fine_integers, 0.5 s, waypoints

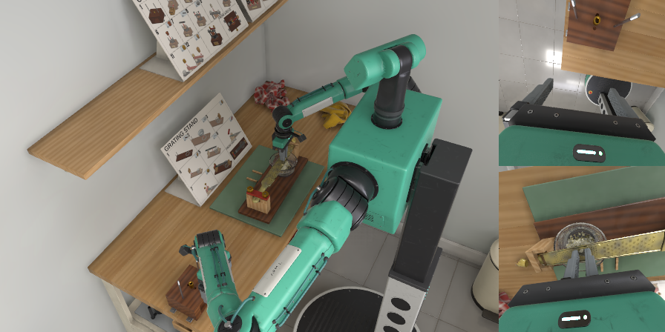R 515 -288 112, 0 0 -100, -6 100 0, 12. L 378 406 201, -1 0 -100, 1 -100 0, 110. Base. Camera -178 1010 1483, 40 -60 -69, -86 -51 -6
51496,-28806,11223,866,-31394,5,1244,37819,40598,20080,31394,112,-127,11000,0,0,0

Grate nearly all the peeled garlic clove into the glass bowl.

51578,-31440,10892,852,-31380,102,1075,37867,40565,20087,31393,111,-135,11000,12,7,-1
